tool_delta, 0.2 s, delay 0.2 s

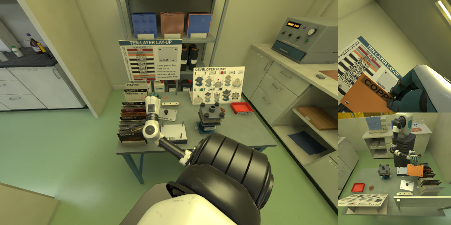R -93 440 541, 7 36 93, -10 -93 36, 0, tips 16 41 124, 21 52 126, 3 51 124, -12 51 120, -29 49 109. Base. Head -52 46. Camera 706, 0 72 70, 100 0 0

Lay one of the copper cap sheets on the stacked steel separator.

R444426467474495502500t504535480i498478489m501492496r500498499 B500500500
